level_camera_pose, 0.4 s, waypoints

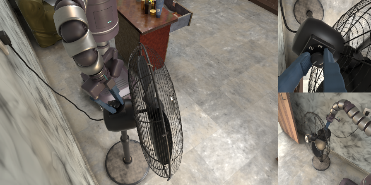R -77 642 408, 29 96 -1, 60 -18 78, 32. Camera 1540, 1 81 58, 100 -1 0
R481660352529596499560482578032

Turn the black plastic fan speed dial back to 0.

R481660352529596499560482578027
